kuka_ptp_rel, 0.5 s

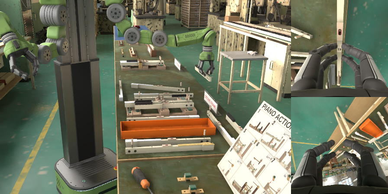R joints 52 -1 75 60 145 164 -13, 469 -462 311, 53 24 -82, -8 97 24, 22, tips 18 -19 146, 18 19 146, -18 19 146, -18 -19 146. L joints 52 35 36 30 135 127 -37, 436 650 125, 0 -1 -100, 49 87 0, 6, tips 18 10 146, 18 -11 146, -18 -11 146, -18 11 145. Torso joints 723. Base. Camera 1706 -781 634, -76 56 -34, 59 80 0

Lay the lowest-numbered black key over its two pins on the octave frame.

R: PTP_REL {A1 -0.07, A2 -0.07, A3 0.07, A4 0.05, A5 -0.05, A6 0.01, A7 0.04}
R: GRIP(21.6)
L: PTP_REL {A1 -10.05, A2 -22.28, A3 16.73, A4 15.73, A5 -13.16, A6 18.12, A7 26.59}
L: GRIP(0.0)
